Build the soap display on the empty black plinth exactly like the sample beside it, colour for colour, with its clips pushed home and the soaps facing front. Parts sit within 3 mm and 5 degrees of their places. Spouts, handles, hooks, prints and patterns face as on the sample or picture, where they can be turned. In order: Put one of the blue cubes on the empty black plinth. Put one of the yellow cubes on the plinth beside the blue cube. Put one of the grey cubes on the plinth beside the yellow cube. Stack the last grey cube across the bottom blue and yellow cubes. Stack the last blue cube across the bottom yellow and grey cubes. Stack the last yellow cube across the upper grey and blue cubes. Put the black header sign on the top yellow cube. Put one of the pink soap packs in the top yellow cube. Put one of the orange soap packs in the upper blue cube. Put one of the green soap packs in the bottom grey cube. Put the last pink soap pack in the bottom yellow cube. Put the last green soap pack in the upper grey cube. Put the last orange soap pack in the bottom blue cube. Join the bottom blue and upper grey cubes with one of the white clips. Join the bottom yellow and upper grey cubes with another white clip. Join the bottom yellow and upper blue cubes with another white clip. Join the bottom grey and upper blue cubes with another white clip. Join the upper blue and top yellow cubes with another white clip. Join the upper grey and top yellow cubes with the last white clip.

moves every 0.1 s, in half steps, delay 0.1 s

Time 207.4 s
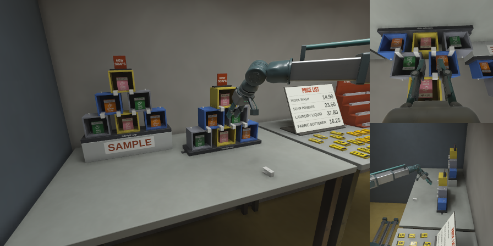C516 R553548441481579558405500469027e585503394

R559574403
R559574403
R559574403500498500500
R559572403500496500500
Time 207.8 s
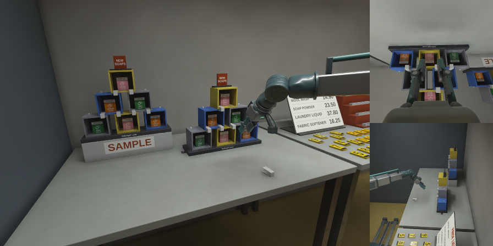C516 R563561425480579558406500467027e596513379

R559572403
R559572403498496499500
R559574403
R557572406498496499500
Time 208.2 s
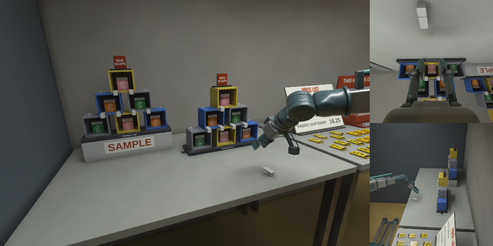C516 R572573408478578558406500465033e607523364

R546570425
R531562448
R516544474
hold
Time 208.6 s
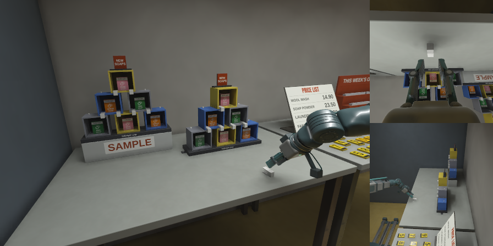C516 R580584395478579558407500464033e615533353

R501508496
hold
hold
hold
R498514506
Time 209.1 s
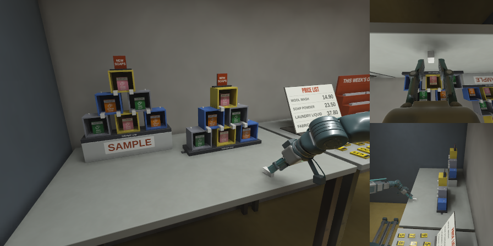C516 R581587394478579557407500464033e616535352

R496530511
R494542517500502500500
R494542517
R496530511
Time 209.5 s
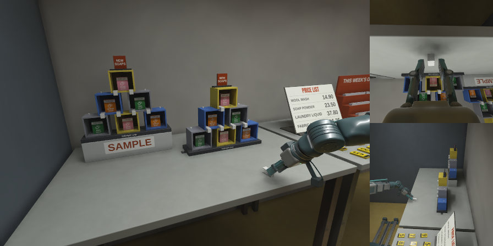C516 R580591395478579557407500464033e615538353

hold
hold
R500500500500500500476
hold
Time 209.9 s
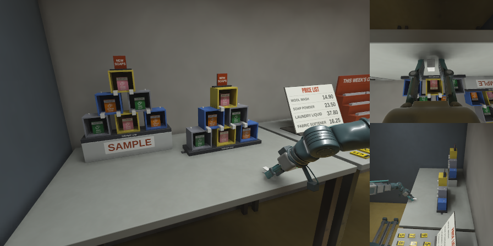C516 R580595397478579557406500465033e614541354

hold
hold
hold
hold
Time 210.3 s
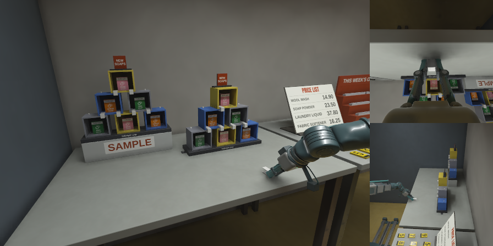C516 R580595397478579557406500465017e614541354

hold
hold
R500474506
R496448516
R488426543
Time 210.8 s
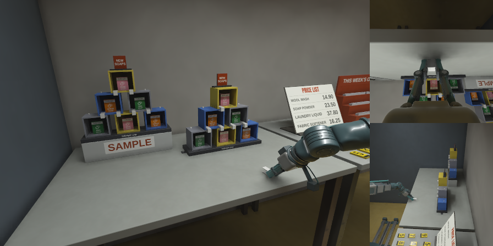C516 R580594397478579557406500465017e614541355

R478420573
R472418596
R469416608
R469414608
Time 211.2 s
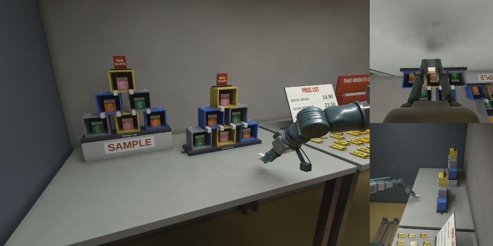C516 R577581406478579557406500465017e611530363

R470414606
R470414606
R470412606
R470410606502502501500
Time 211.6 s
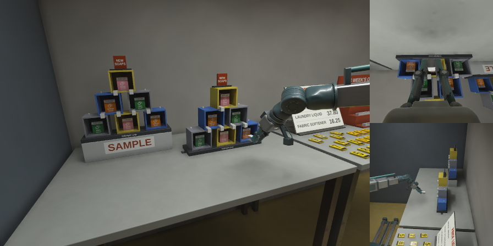C516 R572567424478579557407500465017e606519379

R471410604
R472408601500506500500
R474408597500508500500
R475424587500510500500
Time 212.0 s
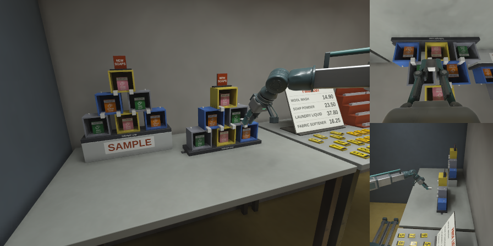C516 R567552442479579557406500466017e600506394

R478448575
R486474548503506499500
R494488526
R499496508
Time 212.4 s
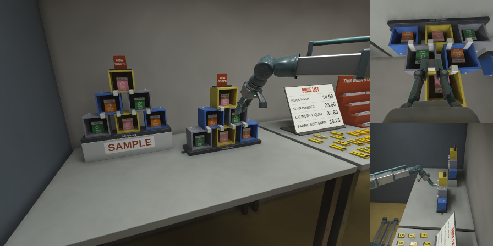C516 R564542455482579558405500470017e594497406

R499500502500500500500
hold
hold
hold
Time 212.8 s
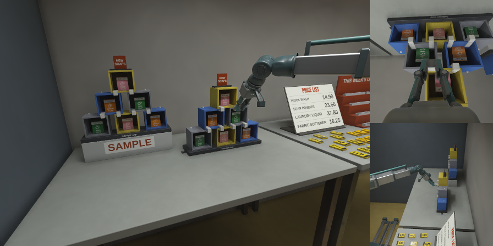C516 R564542456482579559404500471017e593497407

R498500510
R494500521499500502500
R493500529
R491500529
